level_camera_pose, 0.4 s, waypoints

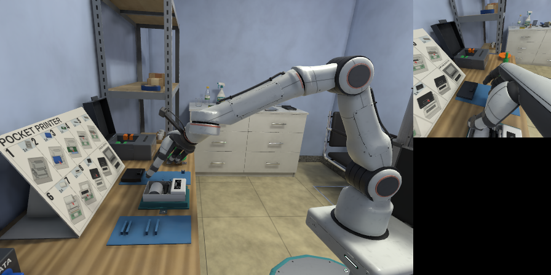R -177 336 720, -61 79 -4, -6 1 100, 77, tips 21 0 177, 21 133 178, 9 62 105, -14 57 94, -30 56 85. Camera 426, 1 30 95, 100 -4 0
R456584430439579496494501600077t500500500i500500500m500500500r500500500l500500500

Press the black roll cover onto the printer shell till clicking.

R438587443443582497493499600078t500499500i500501500r500501500l500500499
